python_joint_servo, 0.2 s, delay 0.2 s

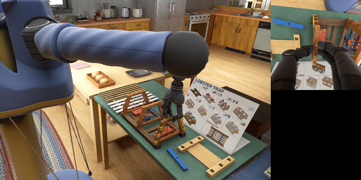R joints 102 58 -116 118 -70 0 48, 644 -347 941, -1 8 -100, -19 98 8, 8, tips 0 -17 176, 15 14 177, -15 14 177. Torso joints 774. Camera 96 -1127 1575, 35 82 -45, 92 -39 1
arm.servo_j([1.777, 1.007, -2.016, 2.064, -1.227, 0.007, 0.836])
arm.gripper.move(0.008)
arm.move_thumb(0.000, -0.017, 0.176)
arm.move_index(0.015, 0.014, 0.177)
arm.move_middle(-0.015, 0.014, 0.177)
torso.move(0.774)

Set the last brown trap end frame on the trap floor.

arm.servo_j([1.776, 1.007, -2.016, 2.063, -1.225, 0.007, 0.835])
arm.gripper.move(0.015)
arm.move_thumb(0.000, -0.021, 0.176)
arm.move_index(0.015, 0.018, 0.178)
arm.move_middle(-0.015, 0.018, 0.178)
